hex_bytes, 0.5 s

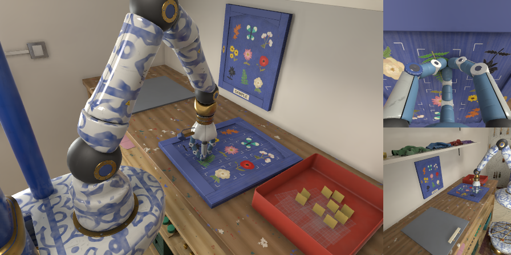R 57 564 708, 0 100 1, -5 -1 100, 5, tips 0 -10 146, 9 5 146, -10 6 146. Base. Camera 593, 2 53 85, 100 -3 0

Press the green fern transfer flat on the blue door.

63F86E804800800800ECE8007EC80A81880C809800800800800800800
